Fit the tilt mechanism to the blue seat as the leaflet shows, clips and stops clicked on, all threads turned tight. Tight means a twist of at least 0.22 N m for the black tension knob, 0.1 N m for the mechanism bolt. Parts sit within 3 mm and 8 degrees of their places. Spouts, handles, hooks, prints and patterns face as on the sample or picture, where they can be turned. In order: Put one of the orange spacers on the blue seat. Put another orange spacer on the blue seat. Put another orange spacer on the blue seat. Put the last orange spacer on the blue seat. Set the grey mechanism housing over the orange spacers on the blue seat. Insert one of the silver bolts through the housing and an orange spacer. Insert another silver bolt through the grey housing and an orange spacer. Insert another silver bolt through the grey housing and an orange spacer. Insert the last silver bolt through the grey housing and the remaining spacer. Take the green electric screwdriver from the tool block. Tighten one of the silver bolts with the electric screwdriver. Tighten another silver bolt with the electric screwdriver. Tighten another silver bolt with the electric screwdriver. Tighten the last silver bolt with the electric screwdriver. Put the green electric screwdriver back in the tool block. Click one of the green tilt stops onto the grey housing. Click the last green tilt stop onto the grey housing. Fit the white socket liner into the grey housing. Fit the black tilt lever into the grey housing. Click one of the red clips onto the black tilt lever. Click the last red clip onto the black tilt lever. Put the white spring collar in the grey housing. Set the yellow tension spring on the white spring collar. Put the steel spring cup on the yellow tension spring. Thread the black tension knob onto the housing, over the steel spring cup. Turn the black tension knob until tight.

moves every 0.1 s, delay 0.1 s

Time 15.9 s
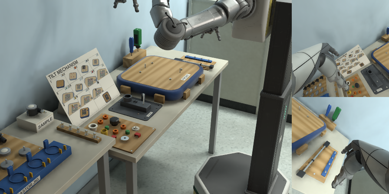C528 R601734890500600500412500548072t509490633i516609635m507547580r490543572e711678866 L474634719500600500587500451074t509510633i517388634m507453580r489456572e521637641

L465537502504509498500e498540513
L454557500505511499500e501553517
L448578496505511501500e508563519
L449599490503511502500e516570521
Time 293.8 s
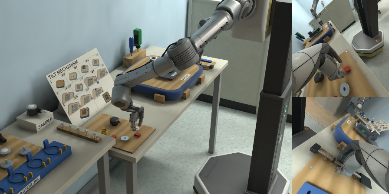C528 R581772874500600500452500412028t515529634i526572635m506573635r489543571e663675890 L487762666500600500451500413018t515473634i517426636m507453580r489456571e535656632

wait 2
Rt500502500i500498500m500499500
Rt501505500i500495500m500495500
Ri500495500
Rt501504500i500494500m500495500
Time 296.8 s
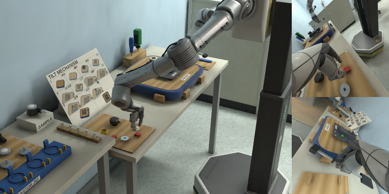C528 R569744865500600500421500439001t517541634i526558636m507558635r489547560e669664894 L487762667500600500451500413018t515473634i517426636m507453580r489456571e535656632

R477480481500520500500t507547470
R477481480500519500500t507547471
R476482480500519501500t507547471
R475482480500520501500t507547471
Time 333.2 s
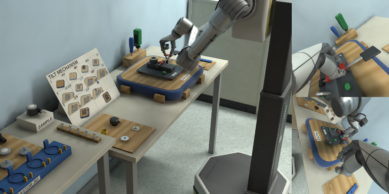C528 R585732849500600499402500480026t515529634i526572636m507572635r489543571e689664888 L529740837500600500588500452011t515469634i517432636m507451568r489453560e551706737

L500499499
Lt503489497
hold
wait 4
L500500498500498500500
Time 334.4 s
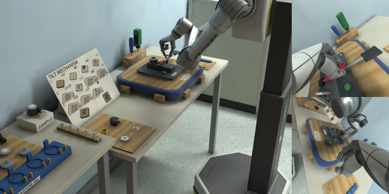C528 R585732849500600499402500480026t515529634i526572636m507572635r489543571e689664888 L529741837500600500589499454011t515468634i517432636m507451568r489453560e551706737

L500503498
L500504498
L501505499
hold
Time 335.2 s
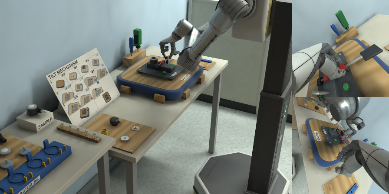C528 R585732849500600499402500480026t515529634i526572636m507572635r489543571e689664888 L529743837500600499589500455011t515469634i517432636m507451568r489453560e552707737

Lt501497499i500503499
Lt500500499i500499500
hold
Lt500501500i500499500
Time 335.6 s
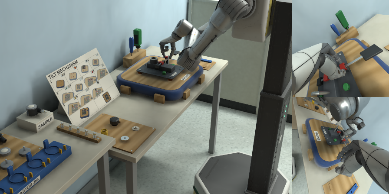C528 R585732849500600499402500480026t515529634i526572636m507572635r489543571e689664888 L529743837500600499589500455013t515470634i517431636m507451568r489453560e552707737

Li500499500
Lt500503500i500497500
Lt499505500i500494500m500501503r500501503
Lm500501504r500503506
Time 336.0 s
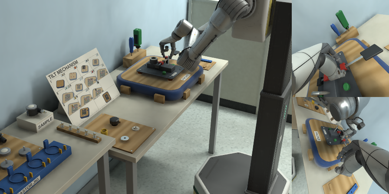C528 R585732849500600499402500480026t515529634i526572636m507572635r489543571e689664888 L529743837500600499589500455016t515472634i517428636m507451568r489453560e552707737

Lt500501500m500500506r500503507
Li500500499m499500507r500502507
L500496499m499500506
L501492499m500501504r500500503
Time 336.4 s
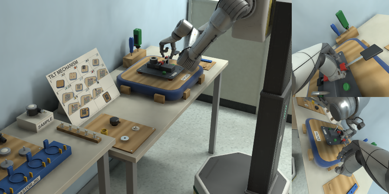C528 R585732849500600499402500480026t515529634i526572636m507572635r489543571e689664888 L529743837500600499589500455020t514474634i517425635m507452576r489457569e552707737

L502491498m500501503
L502492497m500500502
L501495496
L501497498m500500501
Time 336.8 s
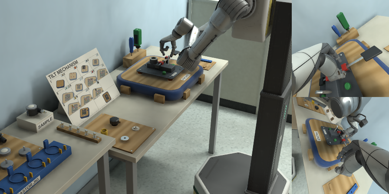C528 R585732849500600499402500480026t515529634i526572636m507572635r489543571e689664888 L529740836500600500589500455019t515474634i517425635m507453579r489457571e552707737

hold
hold
hold
Lt501496500i500504500
hold
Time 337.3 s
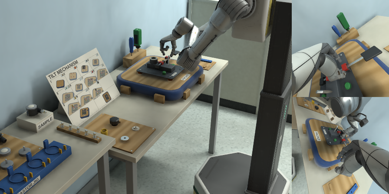C528 R585732849500600499402500480026t515529634i526572636m507572635r489543571e689664888 L529740836500600499589500455019t515474634i517425635m507453580r489457571e552707737

hold
Lt500497500i499504500
hold
Lt500497500i500504500
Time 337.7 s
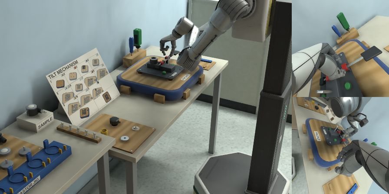C528 R585732849500600500402500480026t515529634i526572636m507572635r489543571e689664888 L529740836500600499589500455012t515469634i516430635m507453580r489457571e552707737

Li500505500
Lt500497500
Li500505500
Lt501497500i501505500
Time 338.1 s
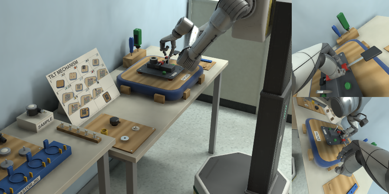C528 R585732849500600499402500480026t515529634i526572636m507572635r489543571e689664888 L529740836500600499589500455006t516466634i517435635m507453580r489457571e552707737

Lt501497500i501505500
Li501505500
Lt500497501i500505500
Lt500497501i500505500
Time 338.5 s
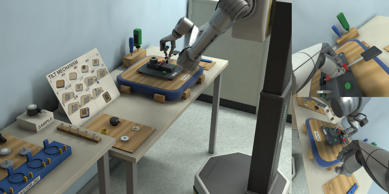C528 R585732849500600499402500480026t515529634i526572636m507572635r489543571e689664888 L529740836500600499589500455000t516463634i518441636m507453580r489457571e552707737

Lt500496500
Lt501494500
L500501498t501494500
L500504498t501495500
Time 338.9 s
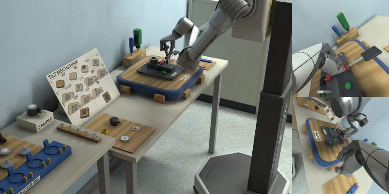C528 R585732849500600499402500480026t515529634i526572636m507572635r489543571e689664888 L529740836500600499589500455000t517458635i518444636m507453580r489457571e552707737

L501506498t501496498i501505498m500500499
L501506498t501496498m500500497r500500498e498499499
L501509498t501492497i502511496m500500496r500500497
L501512498500500499500t501492498r500500497
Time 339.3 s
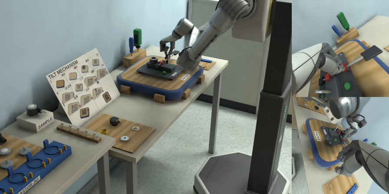C528 R585732849500600500402500480026t515529634i526572636m507572635r489543571e689664888 L529741836499600500589501455000t517458635i518444636m507453577r489457569e551706737

L501516498i502510497m500500497r500500497
L502519498t501491497m500500497r500500497
L502519498t501490497m500500497r500500497
Lt501490497m500500497r500499497
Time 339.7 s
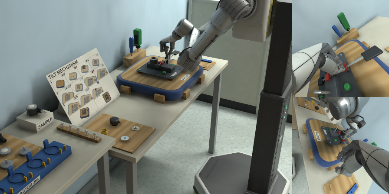C528 R585732849500600500402500480026t515529634i526572636m507572635r489543571e688664888 L529741836499600502589502455000t517459635i518446635m507453574r489457566e552707736

L502518498
L502517498t501490497m500499497r500499498
L502512498
L502506498t501490497r500499499
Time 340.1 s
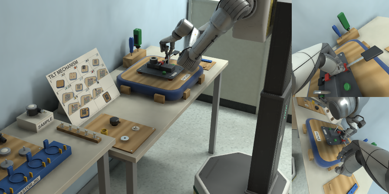C528 R585732849500600500402500480026t515529634i526572636m507572635r489543571e688664888 L529741836499600502589502455000t517459635i518447635m507452570r489455563e552707737

L503500498
L503494498
L502493498t501495499i500501500m500500501
Lm500501504r500501503
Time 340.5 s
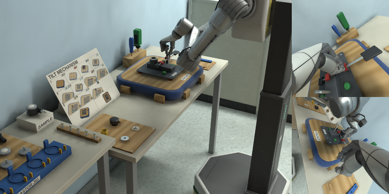C528 R584732850500600499402500480026t515529634i526572636m507572635r489543571e689664888 L529740836500600500589500455000t517458635i519447635m507452570r489455562e552707737

Lt501494499m500501505r500501505
Lm500500505r500501505
L500499499t501495499i500501500m500500504
Lt501496499m500500503r500501503
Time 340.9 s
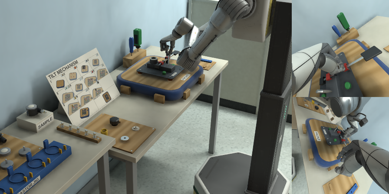C528 R585732849500600500402500480026t515529634i526572636m507572635r489543571e689664888 L529740836500600500589500455000t517458635i519445635m507453575r489456567e552707737

Lt501493498i500505499
Lt501494498i501505498m500500499r500500499
Lt501495498
Lt501498499i500499500m500500499r500500499
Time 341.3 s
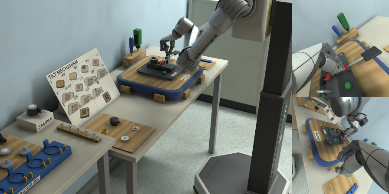C528 R585732849500600500402500480026t515529634i526572636m507572635r489543571e689664888 L529740836500600500589500455000t517458635i519446635m507453577r489456568e552707737

Lm500500502r500500502
Lt501496499m500500503
Li500499500r500500502
hold
Lr500500501
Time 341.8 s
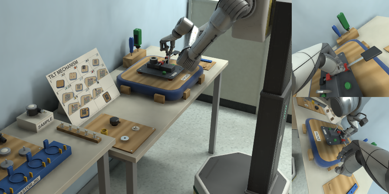C528 R585732849500600500402500480026t515529634i526572636m507572635r489543571e689664888 L529740836500600500589500455000t517459635i519446635m507453579r489456571e552707737

hold
Li500498500
hold
L500496499t500498499i499496501m500500501
L500492498t499505499i498489501
L501487498t499511499i498482501
L500483497t498511499i498485499r500500501
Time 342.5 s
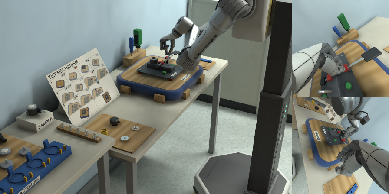C528 R585732849500600499402500480026t515529634i526572636m507572635r489543571e689664888 L529738836500600500589500455000t517461634i517440636m507453580r489456571e552706737

L498477492t499507500e492495501
L496470484e488495495
L492472471500501500500
L488480458
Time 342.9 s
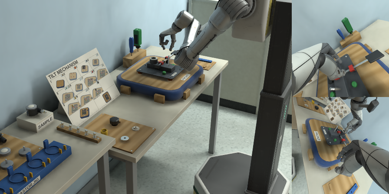C528 R585732850500600499402500480026t515529634i526572636m507572635r489543571e689664888 L528727832500600501589500454014t515470634i516428635m507453580r489456572e549705736

L486491450499502500500e483504459
L485501447499502500500e482503451
L484508447499502500500e489504447
L484511447500502499500e495504446
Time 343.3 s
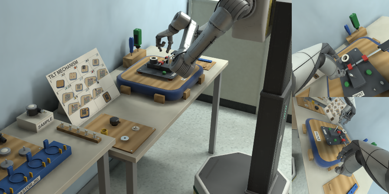C528 R585732849500600499402500480026t515529634i526572636m507572635r489543571e689664888 L522725811500600500588501452014t515471634i516428635m507453580r489456572e543707719

L485512448500502499500
L486511448499502500500
L485511448499502500500
L485512448500502500500e502492443
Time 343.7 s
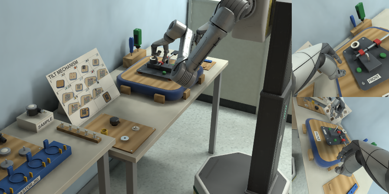C528 R585732849500600499402500480026t515529634i526572636m507572635r489543571e689664888 L516730789500600500586500449014t515471634i516428635m507453580r489456572e542709695

L485512448500502500500
L485511448500502500500
L485511448500502500500t500499500
L485511448500502500500
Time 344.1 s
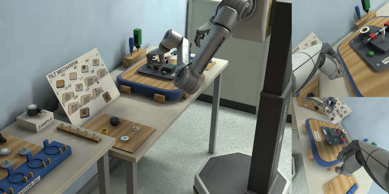C528 R585732849500600499402500480026t515529634i526572636m507572635r489543571e689663888 L509735767500600500585500447014t515471634i516428635m507453580r489456572e545704671

L485512448500502500500e509476449
L485512448500502500500e509472451
L485512448500502500500
L486511449500502500500
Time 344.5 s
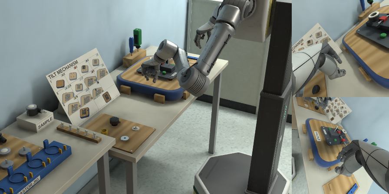C528 R585732849500600499402500480026t515529634i526572636m507572635r489543571e689663888 L503740745500600500583500444013t515470634i516428635m507453580r489456572e550695648

L486511449500502500500
L485511449500502501500
L485512448500502501500
L485511448500502500500
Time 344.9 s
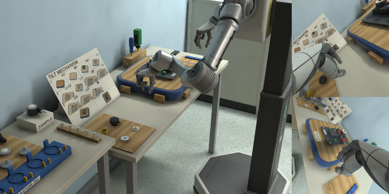C528 R585732849500600500402500480026t515529634i526572636m507572635r489543571e689664888 L496745723500600500581500441013t515470634i516428635m507453580r489456572e556682632

L485511449500502500500e505467477
L485511449499502500500
L486512449
L486512450500501500500
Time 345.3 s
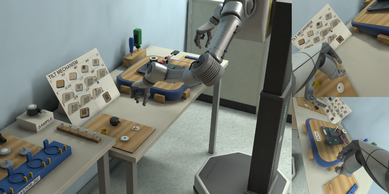C528 R584732849500600500402500480026t515529634i526572636m507572635r489543571e689664888 L490750701500600500579499438013t515470634i516428635m507453580r489456572e559668621

L488512456
L490512464
L494513476
L498512488
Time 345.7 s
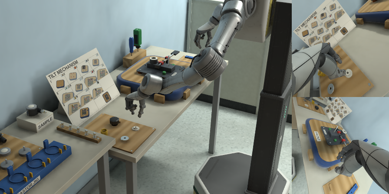C528 R584732849500600500402500480026t515529634i526572636m507572635r489543571e689664888 L485756684501600500578500438013t515470634i516428635m507453580r489456572e559660617

L500511497
L501510500
L501507500
hold
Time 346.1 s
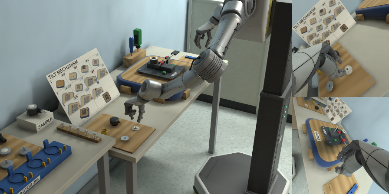C528 R584732849500600500402500480026t515529634i526572636m507572635r489543571e689664888 L484761682501600500578500438013t515470634i516428635m507453580r489456572e560662618

hold
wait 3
L501499501
hold
L501499501
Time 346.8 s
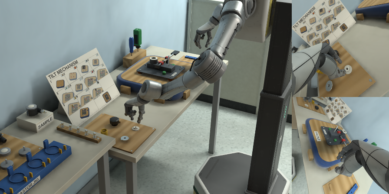C528 R584732849500600500402500480026t515529634i526572636m507572635r489543571e689664888 L484761682500600500578500438013t515470634i516428635m507453580r489456572e560663619

hold
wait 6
L501500500
L501504500
L501510500
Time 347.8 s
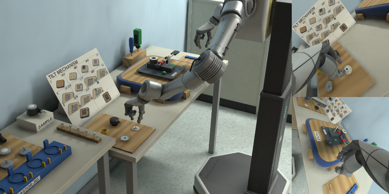C528 R584732849500600500402500480026t515529634i526572636m507572635r489543571e689664888 L484762682500600500578500438013t515470634i516428635m507453580r489456572e560664619

L500517501
L500521501
L500518500
L501512500
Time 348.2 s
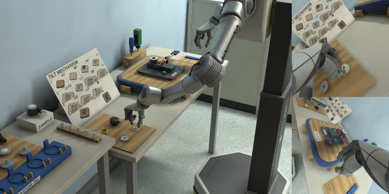C528 R584732849500600500402500480026t515529634i526572636m507572635r489543571e689664888 L484770683501600500578499438013t515470634i516428635m507453580r489456572e560671622

hold
L501500500
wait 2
Lt500497500i500502500
Lt501495500i500503500
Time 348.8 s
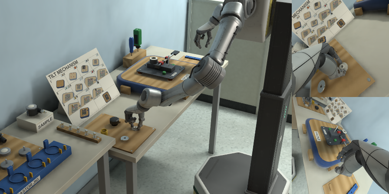C528 R585732849500600500402500480026t515529634i526572636m507572635r489543571e689664888 L484772683500600500578500438013t515470634i516428635m507453580r489456572e560672623

Li500503500
Lt501495500i501504500
Lt501496500i501505500
Lt500498499i500502499
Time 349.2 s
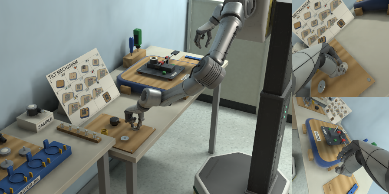C528 R585732849500600500402500480026t515529634i526572636m507572635r489543571e689664888 L484772683500600500578500438007t516465635i517430636m507453580r489456572e560672622

Lt500494498i500506498m500500498r500500498
Lt501490497i501510497m500500496r500500497
L501498500t501490497r500500497
L501494500t501490497m500500497r500500497
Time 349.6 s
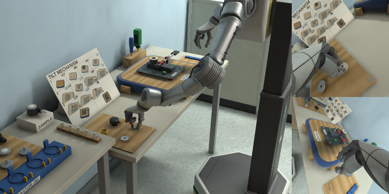C528 R584732849500600500402500480026t515529634i526572636m507572635r489543571e689664888 L484772683500600500578500438006t516464634i516431635m507453577r489456569e560672622

L501491501t501491497m500500497r500500497
L502489502t501491497m500500497r500500497
L504487508500501500500t501491498m500500497r500500497
L508484518t501491498m500500497r500499497
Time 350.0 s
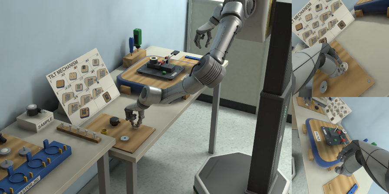C528 R584732849500600500402500480026t515529634i526572636m507572635r489543571e689664888 L484768683500600500578500438006t516464634i516430636m507453574r489456565e560670621

L512483530500501500500
L516482540500502500500t501491497m500500497r500499497
L518481546500503500500
L518481548500504500500t501491497m500499497r500499498
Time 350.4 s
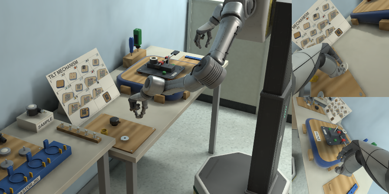C528 R585732849500600500402500480026t515529634i526572636m507572635r489543571e689664888 L489761697500600500577500436006t516464634i516430636m507453570r489455562e561671622

L518482548500505500500
L518482549501505500500e488513515
L518482548501504500500e486514517
L519482548500504500500
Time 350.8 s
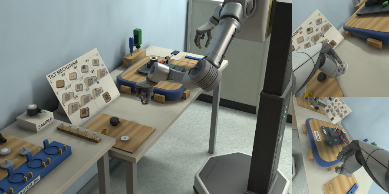C528 R584732849500600500402500480026t515529634i526572636m507572635r489543571e689664888 L497753718500600500573500431007t516464634i516430636m507452568r489454561e558677627

L518482548500505500500
L518482548500505500500
L518482548501504500500
L518482547501504499500
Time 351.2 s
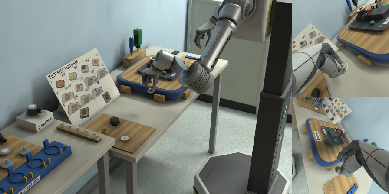C528 R584732849500600500402500480026t515529634i526572636m507572635r489543571e689664888 L504746739500600499568500427007t516464634i516430636m507452568r489454561e552685636

L518482547500505499500
L518482548500505500500
L518482548501504500500
L519481548501504500500e482513544
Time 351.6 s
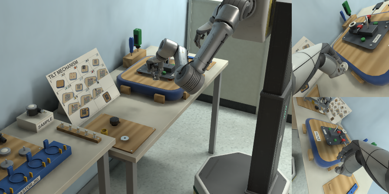C528 R585732849500600500402500480026t515529634i526572636m507572635r489543571e689664888 L511739760500600500563500422006t516464634i516430636m507452568r489454561e545693651

L519481547500505500500
L518482547500505500500
L518483547500505499500
L518482547500504500500
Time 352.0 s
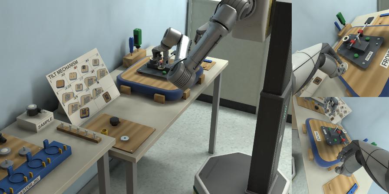C528 R585732849500600500402500480026t515529634i526572636m507572635r489543571e689664888 L520730783500600500557500418006t516464634i516430636m507452568r489454561e536699676

L518482547501504500500
L518482547501504500500
L517484543
L514488537e495498543
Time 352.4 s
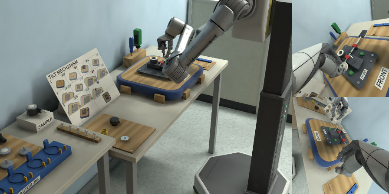C528 R585732849500600500402500480026t515529634i526572636m507572635r489543571e689664888 L526724801500600500553500415006t516464634i516430636m507452568r489454561e533701693

L510495527501501500500
L507502515
L503506506
L501509501
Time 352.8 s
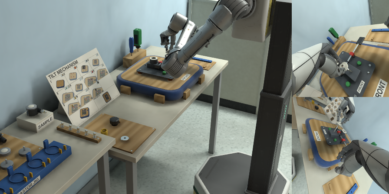C528 R585732850500600499402500480026t515529634i526572636m507572635r489543571e689664888 L530723812500600500552500415006t516464634i516430636m507452568r489454561e532701706

L501508499
hold
hold
hold
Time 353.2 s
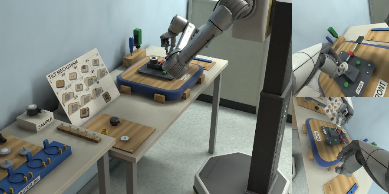C528 R585732849500600499402500480026t515529634i526572636m507572635r489543571e689664888 L530726812500600500552500415006t516464634i516430636m507452568r489454561e533702706

hold
L500499498
L500499497
L500499497
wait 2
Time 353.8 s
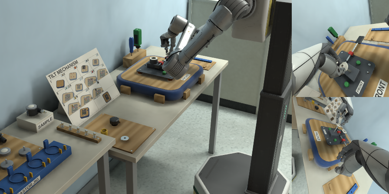C528 R585732849500600500402500480026t515529634i526572636m507572635r489543571e689664888 L530726812500600500552500415006t516464634i516430636m507452568r489454561e533702706

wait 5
L500501498
L500502498
L500503498
L500503499
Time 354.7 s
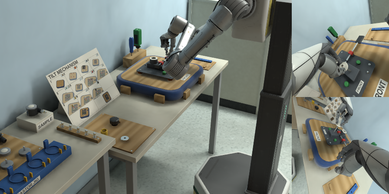C528 R585732849500600500402500480026t515529634i526572636m507572635r489543571e689664888 L530727812500600500552500415006t516464634i516430636m507452568r489454561e533702705

L500503499
L501503499
L501503498
L500502498
